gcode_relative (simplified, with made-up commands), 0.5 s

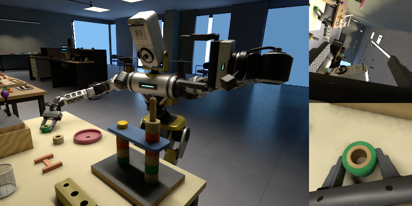R 347 -614 23, 71 29 -64, 39 -92 1, 54. L 479 343 499, -1 -100 2, 14 2 99, 110. Base. Camera 972 534 533, -83 -47 -28, -50 87 2

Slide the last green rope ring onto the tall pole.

T1 G91 G1 X0.2 Y1.9 Z14.1 A0.1 B-0.1 C0.5 S44.0
